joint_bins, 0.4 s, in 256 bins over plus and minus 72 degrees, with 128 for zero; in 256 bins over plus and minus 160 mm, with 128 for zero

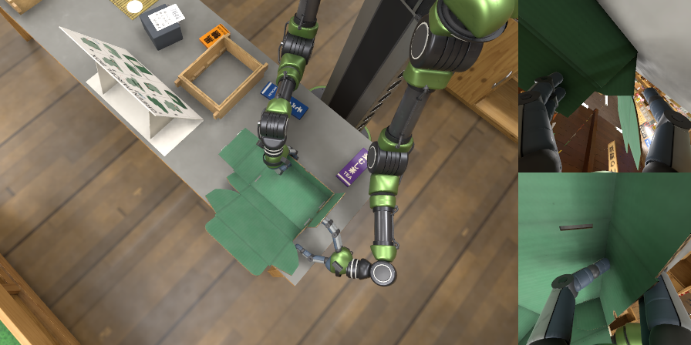R joints -42 17 93 10 -81 -152, 404 180 20, -42 22 -88, -85 -42 30, 0, tips 0 0 140, 12 14 145, -12 12 145. L joints 53 20 69 64 -95 -154, 487 421 69, 22 -98 -4, 75 20 -63, 116, tips 0 67 146, 12 -66 147, -12 -65 147. Torso joints 567. Base. Camera 737 408 1167, -19 -22 -96, -84 53 5

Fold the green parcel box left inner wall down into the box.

127 126 131 127 127 129 0 128 128 128 128 128 128 128 128 128 129 126 131 128 126 128 235 128 128 128 128 128 128 128 128 128 128 136 130 128
